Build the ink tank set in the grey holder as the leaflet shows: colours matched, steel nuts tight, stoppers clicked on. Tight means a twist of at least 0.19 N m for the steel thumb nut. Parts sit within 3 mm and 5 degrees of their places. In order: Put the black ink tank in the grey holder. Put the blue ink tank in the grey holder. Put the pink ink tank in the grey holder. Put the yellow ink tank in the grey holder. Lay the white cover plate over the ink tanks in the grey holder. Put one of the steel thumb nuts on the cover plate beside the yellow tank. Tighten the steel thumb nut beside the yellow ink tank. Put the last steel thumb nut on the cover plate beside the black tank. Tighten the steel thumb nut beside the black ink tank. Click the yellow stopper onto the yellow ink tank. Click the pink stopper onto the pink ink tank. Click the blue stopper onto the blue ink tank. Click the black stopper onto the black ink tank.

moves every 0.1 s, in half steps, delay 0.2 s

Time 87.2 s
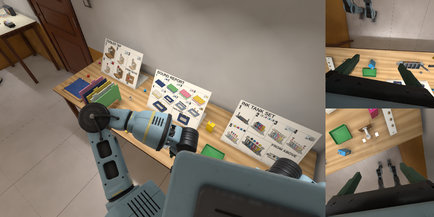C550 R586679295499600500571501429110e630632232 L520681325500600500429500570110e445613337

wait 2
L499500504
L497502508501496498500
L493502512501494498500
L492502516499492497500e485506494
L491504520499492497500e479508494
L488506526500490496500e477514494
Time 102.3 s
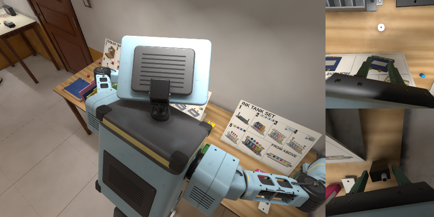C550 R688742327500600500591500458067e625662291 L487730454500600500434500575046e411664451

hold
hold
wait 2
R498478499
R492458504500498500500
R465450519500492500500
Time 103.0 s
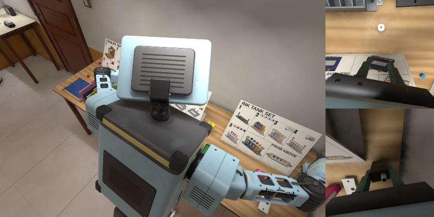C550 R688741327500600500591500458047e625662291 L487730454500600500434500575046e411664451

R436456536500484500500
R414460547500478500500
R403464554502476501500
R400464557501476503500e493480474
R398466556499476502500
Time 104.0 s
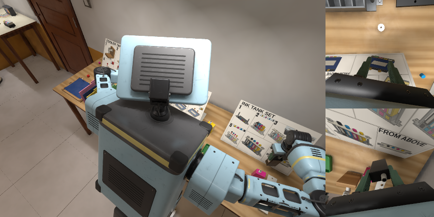C550 R647721349501600500600499492047e622653276 L487730454500600500434500575046e411664451

R396496558499476502500e512494543
R396498558500476500500
R398500556500476500500
R409500552499478502500
R422500544499482502500
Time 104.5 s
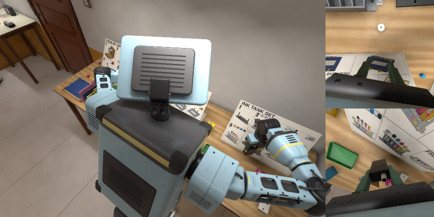C550 R616719366501600500599499517047e625653290 L487730454500600500434500575046e411664451

R441500532502488501500
R463500520502492501500
R481500510
R494500504500498500500
R500500500
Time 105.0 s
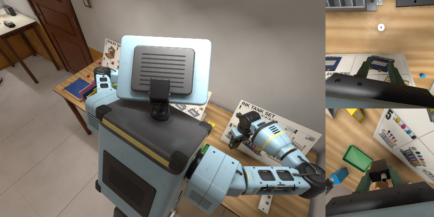C550 R602719373500600500596499528047e626655300 L487730454500600500434500575046e411664451

hold
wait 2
B498501500
B495506500
B489513500
B484520500
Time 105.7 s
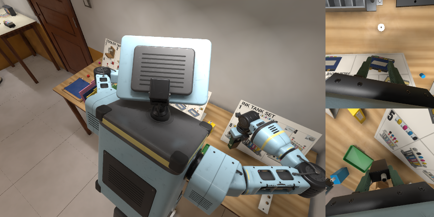C550 R602719373501600500596499528047e626655300 L487730454500600500434500575046e411664451

B479526500
B475531500
B473533500
B472534500
B473533500
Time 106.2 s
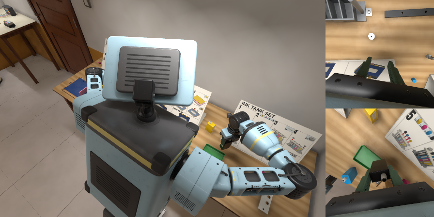C550 R587719372501600500596499528047e612655299 L473730453500600500434500575046e396664450

B475531500
B478528500
B481523500
B486517500
B492510500
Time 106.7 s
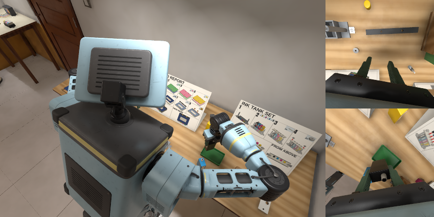C550 R565719371501600500596499528047e589655298 L450730451500600500434500575046e374664448

hold
hold
hold
hold
hold
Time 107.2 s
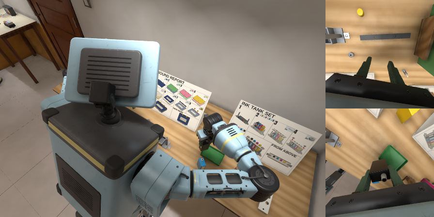C550 R559719370501600500596499528047e583655297 L444730451500600500434500575046e368664448

hold
hold
R482494508500496500500
R459486519500490500500
R434478533500484500500
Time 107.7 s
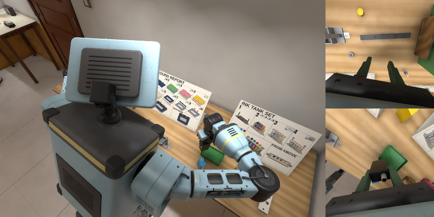C550 R559719370501600500596499528047e583655297 L444730451500600500434500575046e368664448

R417472540500482500500
R404468546500478500500e491488588
R399468548500476500500e482484600
R395470549499476502500e471488607
R394474550499476502500e465490606
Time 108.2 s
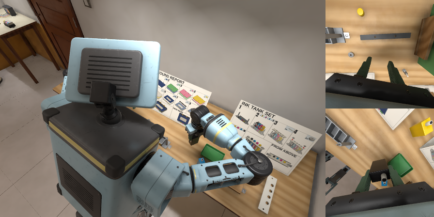C550 R541713378501600501591499541047e582654313 L444730451500600500434500575046e368664448

R394486550500476500500e456494607
R393496552500476500500e446500606
R393506552500476500500e437506601
R394516550500474500500e431512594
R395524549502476501500e425516588
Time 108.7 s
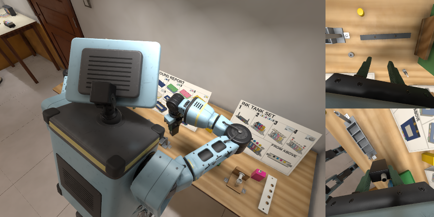C550 R512708392501600500579500561047e571651342 L444730451500600500434500575046e368664448

R397524549502476501500e422516580
R407522545500478500500e425514566
R420518539500482500500e432512552
R441514527502488501500e449508534
R461512518501492503500
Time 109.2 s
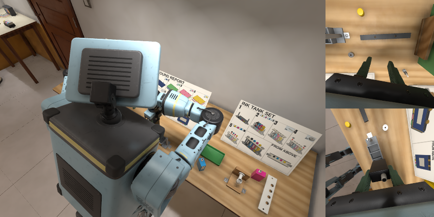C550 R484713404501600499564500577047e550655365 L444730451500600500434500575046e368664448

R482504508
R497502503500498500500
hold
hold
hold
